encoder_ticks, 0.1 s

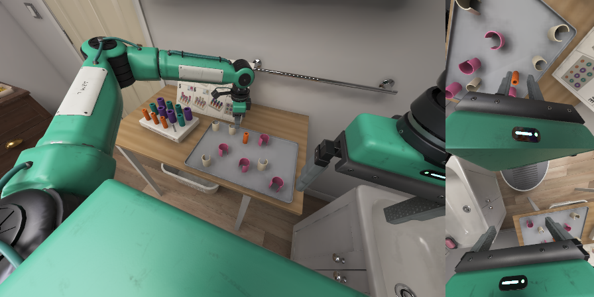R joints 119 34 -69 136 -47 96 -71, 269 -105 347, 0 1 -100, 0 100 1, 110. L joints 102 35 -106 96 98 -80 -11, 612 162 126, 0 0 -100, 94 34 0, 34. Torso joints 613. Camera 126 29 558, 59 24 -77, 38 -92 0
3396,2434,1262,3592,1508,3140,1238,110,3206,2447,845,3142,3168,1134,1924,34,613

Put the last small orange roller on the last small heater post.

3396,2434,1261,3593,1508,3139,1239,110,3180,2384,845,3103,3157,1155,1950,34,613
